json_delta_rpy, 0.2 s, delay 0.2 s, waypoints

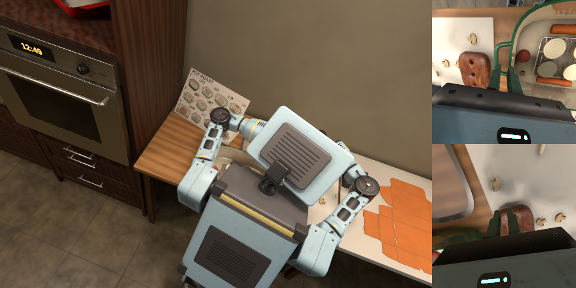R 567 -119 985, 4 0 -100, 11 -99 1, 15. L 366 -23 1023, -8 -20 -98, 4 98 -21, 15. Base. Camera -460 56 2081, 61 19 -77, 46 -87 15

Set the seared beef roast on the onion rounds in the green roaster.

{"right": {"position": {"x": 6.8, "y": -7.4, "z": -3.0}, "rotation": {"roll": -1.0, "pitch": -1.2, "yaw": 3.5}}, "left": {"position": {"x": -2.5, "y": -111.2, "z": -22.4}, "rotation": {"roll": -4.2, "pitch": 2.2, "yaw": 10.0}}, "base": {"forward": -0.1, "left": 0.0, "turn_left": 0.0}}
